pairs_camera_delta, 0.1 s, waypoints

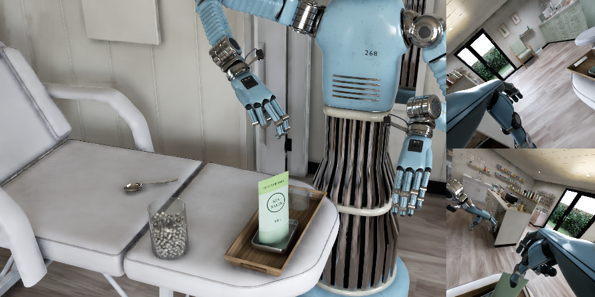R 135 -59 1558, 28 81 52, 40 40 -83, 60, tips 16 51 128, 26 127 127, 7 127 127, -10 63 72, -21 61 63. L 461 124 1505, 4 89 46, 38 -44 81, 108, tips 16 -23 126, 25 -155 127, 6 -155 127, -11 -156 122, -28 -156 103. Camera 1002, -4 -89 -46

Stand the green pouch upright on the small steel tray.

done
